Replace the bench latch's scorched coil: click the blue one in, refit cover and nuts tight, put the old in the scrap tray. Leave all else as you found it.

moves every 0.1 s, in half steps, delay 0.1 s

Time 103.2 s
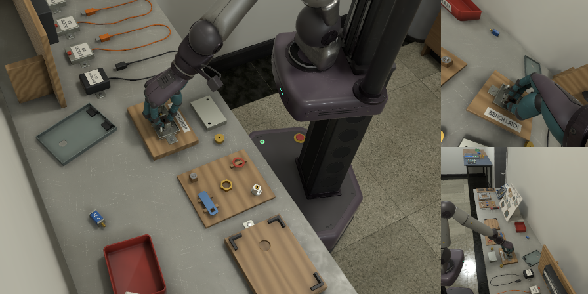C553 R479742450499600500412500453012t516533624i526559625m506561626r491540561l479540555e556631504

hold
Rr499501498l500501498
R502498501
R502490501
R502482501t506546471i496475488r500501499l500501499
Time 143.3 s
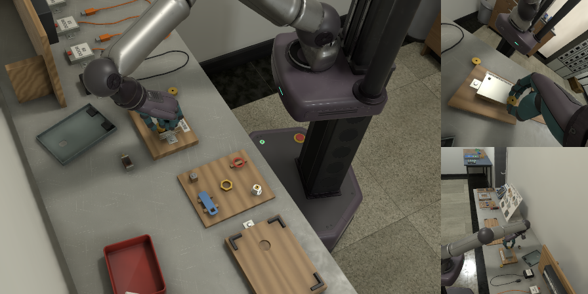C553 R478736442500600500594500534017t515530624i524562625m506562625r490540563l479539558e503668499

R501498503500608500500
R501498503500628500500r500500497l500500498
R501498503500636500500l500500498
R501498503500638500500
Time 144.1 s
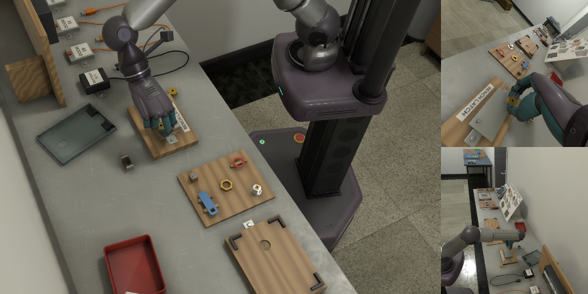C553 R478736441500600501555500417017t514530624i524561625m507562625r490540558l479540552e517651520

R501498503499638502500
R501500503502638501500
R501500503499624502500t503514496r499501499l500501499
R503498503499602502500
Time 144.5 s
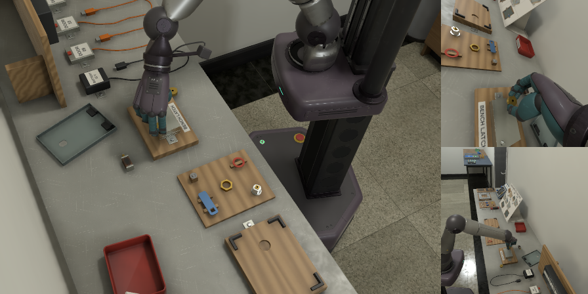C553 R478736441501600501476501403016t514530624i524561625m507562625r490541557l478541552e537637518

R503498503499580502500
R503498503499568502500
R503498503499564502500e555490440
R503498503499562502500
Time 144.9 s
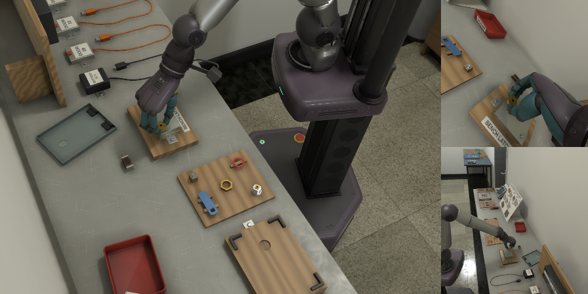C553 R478736441501600500429501429016t514530624i524561625m507562625r490542556l478542551e551632506

R504498501502562501500e543498444
R504498501502562501500
R501498503502564501500
R501498503501576503500
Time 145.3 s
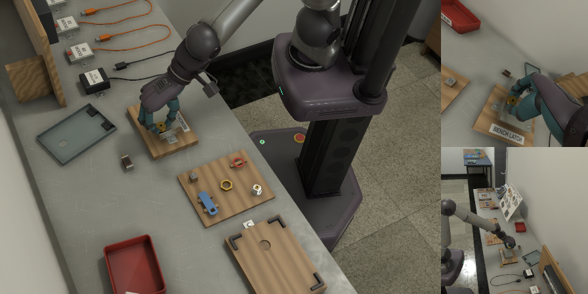C553 R478736442501600500408501460016t514530624i524561625m507563625r490542556l478542551e559631497

R501498503501594503500
R501498503501610503500t504513497m499492497r500501500
R501498503501624503500
R501498503502632501500
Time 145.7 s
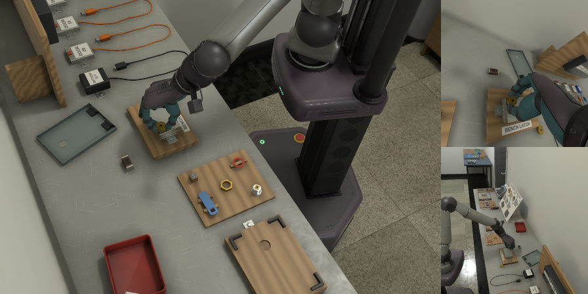C553 R478736442501600499401501511016t515530624i524561625m507562625r490542556l478542551e564633485

R502498501502636501500
R502498501503636499500
R502498501503636499500
R502498501503636499500
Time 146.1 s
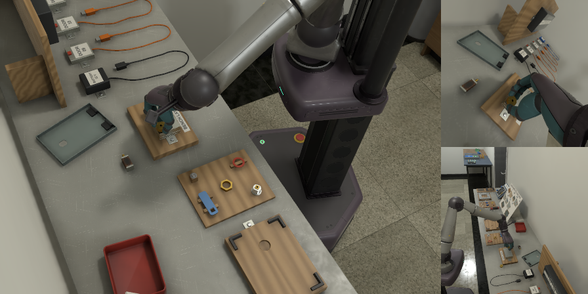C553 R478736442500600499439501579016t516530624i524561625m506561625r490543556l478542551e562642467

R502498501503638499500t502514496m500494498
R502498501500638500500
R502500501500636500500
R502498501501616498500t501508498i499497499m500496498
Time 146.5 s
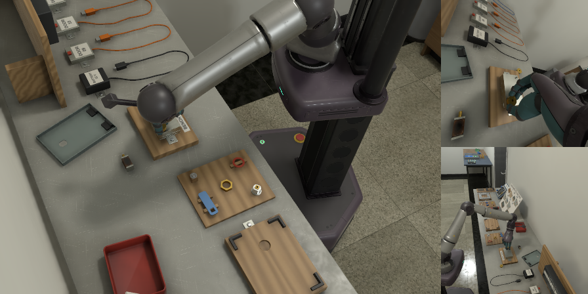C553 R478736442499600500516500599016t515530624i524561625m506562625r490543556l478542551e550656455

R502498501501574498500t500501500i500499500m500499500
R501498503499514497500t500498500i500502500m500502500
R501498503498448499500t501496500i500504500m500503500
R502498501498400499500t501494500i500506500m500506500r500499502l500499501
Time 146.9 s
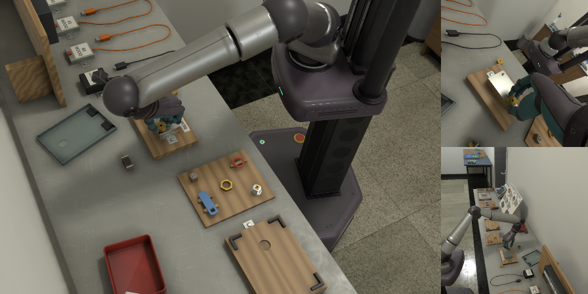C553 R478736442500600501561500579019t515529624i524562625m506563626r490543556l478542551e541662453

R502498501500374500500t500495500i500506500m500506500l500498504
R502498501502364501500t500498500m500504500r500498506l501497504
R501498503502362501500m500501500r500499504l501499505
R501496503502360501500t500501500
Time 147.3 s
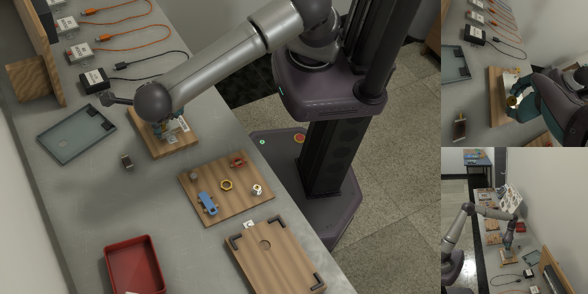C553 R478737441500600499511501599030t516523624i524568625m506569626r490542558l478540553e552653456

R504496501500360500500r500500502l500500503
R504498501500362500500r500500502
R504498501499362502500r500500502l500500502
R504500500499366502500r500500502
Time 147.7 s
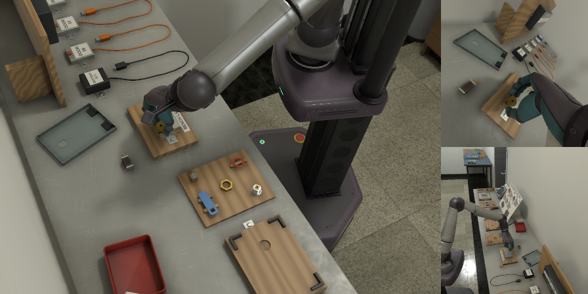C553 R478736442501600500427501568030t516524624i524569625m506569626r490541563l478539558e563641470

R504498501499374502500r500500502l501500501
R504498501499384502500
R504498501499402502500
R501498503499418502500
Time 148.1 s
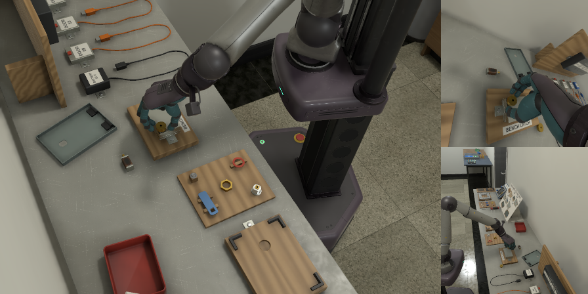C553 R478737442501600500400501507030t516524624i524569625m506569626r490541565l478539559e564633487

R501496503499430502500
R500496504497436501500e465496557
R499496504497438501500
R499498502499438502500e456502552
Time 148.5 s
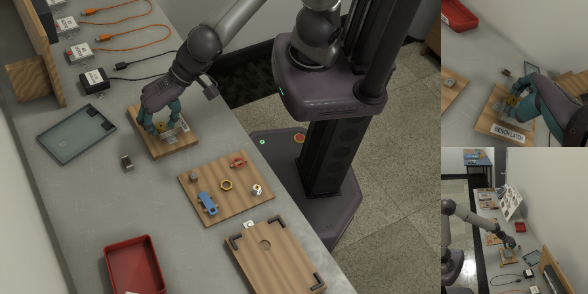C553 R479737442501600501411501454030t516524624i524569625m506569626r490541565l479539559e558631498

R499498502499438502500
R501498503500438500500
R501496503498432499500e442516557
R501496503498412499500
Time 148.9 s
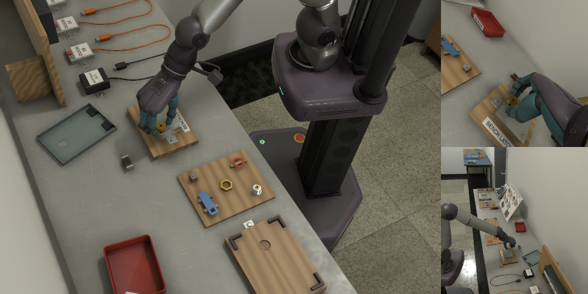C553 R478737442500600501434501425030t516524624i524569625m506569626r490541565l479539559e550632507

R502496501498390499500
R499496502497374501500
R499496502496366500500
R500498504498364499500
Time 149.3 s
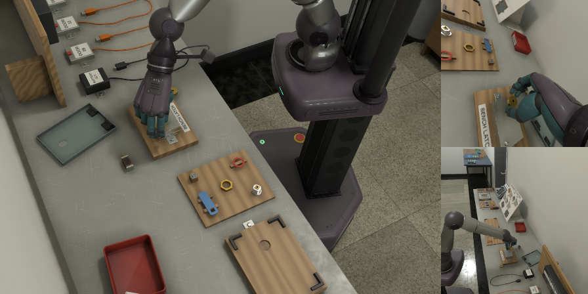C553 R479736441500600501487501401030t516524624i524569625m506569626r490541565l479539559e535638517

R500500504500362500500
R500502504500362500500
R500504504500362500500
R500504504503364499500
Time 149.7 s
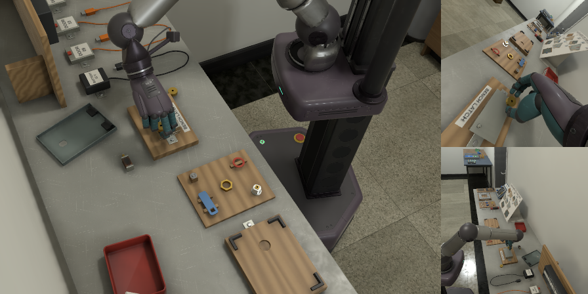C553 R478736441499600499564500423030t516524624i524569625m506569626r490541565l479539559e516651518

R503502503504364500500t499505500i500496500m500495500
R501502503504362501500
R502502501504370501500t500505500i500496500m500494500
R502500501504408501500t500504500i500496500m500496500
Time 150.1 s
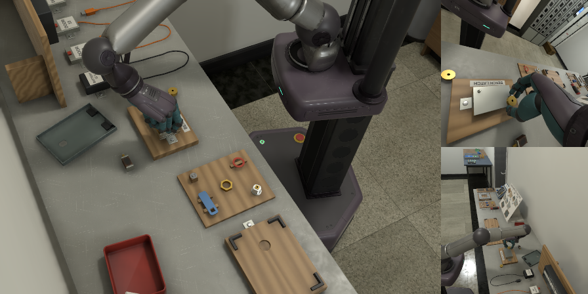C553 R478736442500600498600500494023t515528624i524566625m506566626r490541565l479539559e505664506

Rt500499500i500498501m500499500
Rt500505499i499499500m500498499
R503500503502496501500t500511497i499497499m500496498r500500497l500500497
R501500503t501515496i499495498m500494497
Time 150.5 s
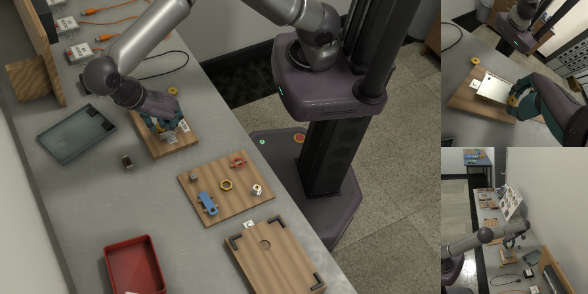C553 R478736441500600499594500534020t516528625i524564626m506563626r490541565l479539559e504667498

Rr500500497l501500497
R503500503502524501500t501515496i499495499m500493498r500500497l501501498
R503500503502568501500l501501498
R503498503500606500500r500500497l500500498
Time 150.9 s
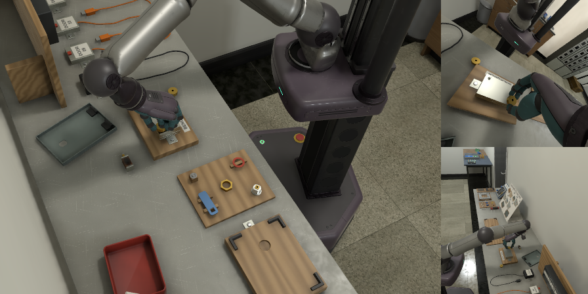C553 R478736441500600500594500533017t516530624i524563625m506562625r490541562l479539556e504667499

R501498503500628500500l500500498
R502498501498636499500m499493497r500501497l500500498
R502498501498638499500e564426574
R502498501497638501500r500501498l500501498
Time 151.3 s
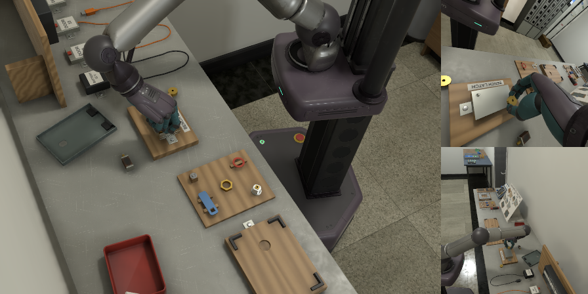C553 R478736442500600501593500464017t515530624i523562625m506562625r490541559l479540553e507660511

R502498501500638500500
R502498501500636500500
R502500501499636502500r499501499l500501499
R501500503499636502500
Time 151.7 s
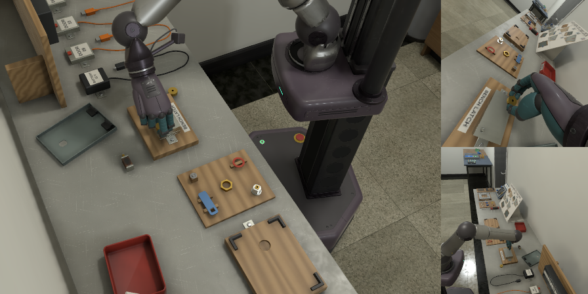C553 R478736442501600501537501407017t515530624i523562625m506562625r490542557l478541552e523646519

R501500503499634502500
R501500503499622502500
R501500503499598502500
R501498503499578502500
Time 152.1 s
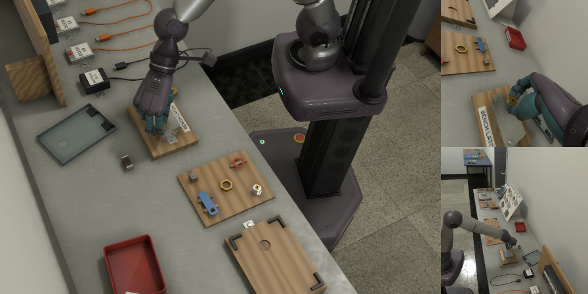C553 R478737442501600501459501409017t515530624i523562625m506562625r489542556l478542551e542635514

R501500503501566503500
R502500501501564503500e556490440
R502500501501562503500
R502500501500562500500e543498444
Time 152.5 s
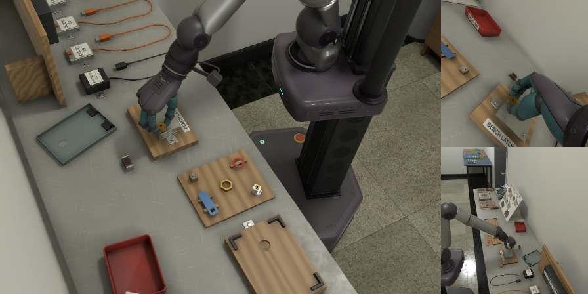C553 R478737442501600500423501436017t515530624i523562625m506562625r489542556l478542551e554631503

R502498501502560501500
R501500503502562501500
R501500503504574501500
R501498503504592501500
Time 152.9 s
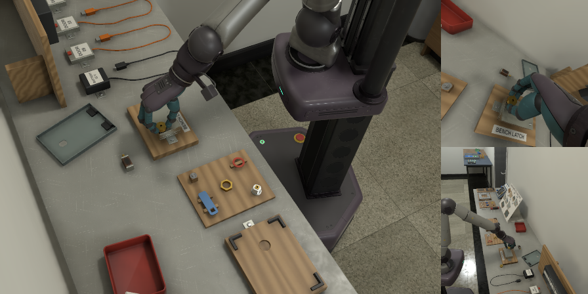C553 R478737442501600499405501468017t515531624i523562625m506563625r489542556l478542551e561631494

R499498502504608501500
R499498502503622503500
R499498502504630501500e494550393
R501498503504634501500
